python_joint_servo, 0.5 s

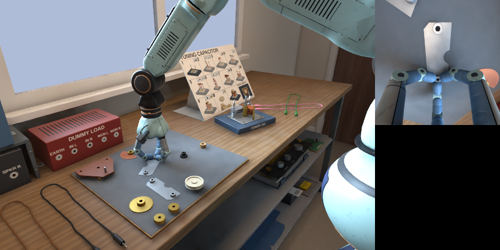R joints -21 50 86 -4 38 24, 513 210 808, 0 0 -100, 100 2 0, 9, tips 0 -12 131, 12 7 131, -11 6 132. Torso joints 286. Base. Camera -57 641 1234, 64 -65 -40, -72 -69 -3
arm.servo_j([-0.372, 0.867, 1.495, -0.078, 0.664, 0.412])
arm.gripper.move(0.009)
arm.move_thumb(0.000, -0.012, 0.131)
arm.move_index(0.012, 0.007, 0.131)
arm.move_middle(-0.011, 0.006, 0.132)
torso.move(0.286)
base.move(0.000, 0.000, 0.000)

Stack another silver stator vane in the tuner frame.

arm.servo_j([-0.338, 0.790, 1.545, -0.070, 0.690, 0.336])
arm.gripper.move(0.000)
arm.move_thumb(0.000, -0.004, 0.126)
arm.move_index(-0.001, 0.000, 0.122)
arm.move_middle(0.003, -0.002, 0.121)
